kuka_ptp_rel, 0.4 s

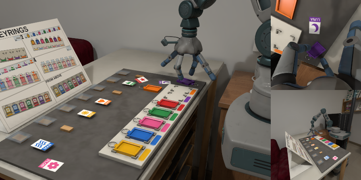R joints 83 -58 22 115 0 43 83, 397 -316 887, -1 0 -100, -32 -95 0, 51, tips 0 -35 158, 124 0 138, 0 35 157, -124 0 138. Torso joints 592. Camera 106 743 1276, 41 -82 -39, -89 -45 0

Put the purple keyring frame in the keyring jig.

PTP_REL {A1 -0.29, A2 0.49, A3 2.08, A4 0.22, A5 -0.03, A6 -2.30, A7 -0.17}
GRIP(50.9)
